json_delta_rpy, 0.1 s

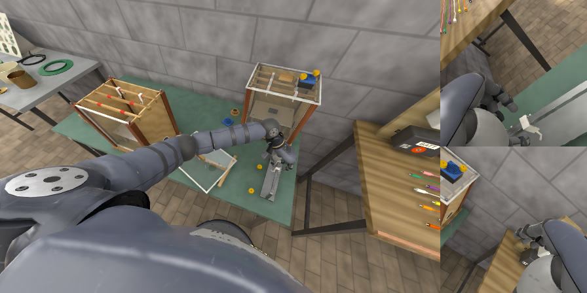R 496 -355 1274, 0 0 -100, 100 0 0, 96, tips 15 -12 123, 21 106 124, 4 106 125, -13 107 122, -28 104 102. L 481 -120 822, 0 0 -100, 6 100 0, 19, tips 16 -23 124, 15 -71 126, 6 -43 74, -10 -40 66, -22 -39 60. Base. Head 21 56. Camera 116 25 1419, 52 20 -83, 36 -93 0

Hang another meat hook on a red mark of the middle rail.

{"left": {"position": {"x": -0.6, "y": 0.2, "z": -3.4}, "grip": 0.15, "thumb": {"thumb_x": -0.4, "thumb_y": -1.1, "thumb_z": 0.0}, "index": {"index_x": -0.5, "index_y": 1.4, "index_z": 0.0}}}
